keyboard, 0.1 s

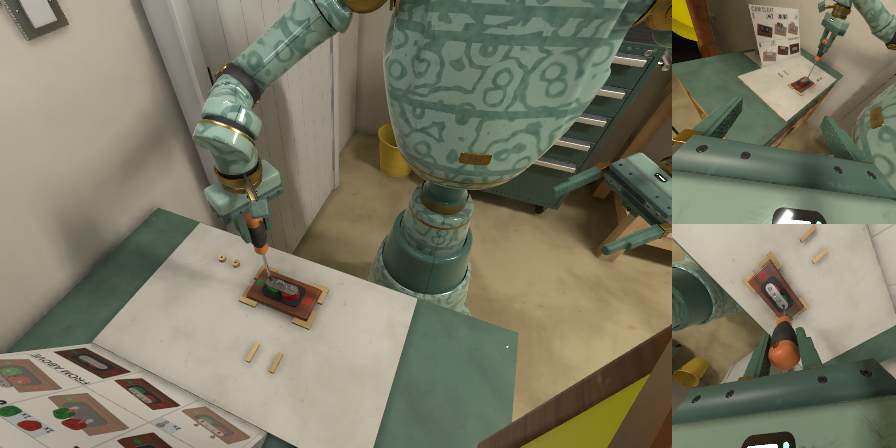R -148 476 407, 0 100 1, -75 1 -66, 33. L 388 403 368, -90 39 -20, -24 -5 97, 110. Base. Camera 709, -1 75 66, 100 1 0

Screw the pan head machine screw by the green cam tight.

R> f2 x10
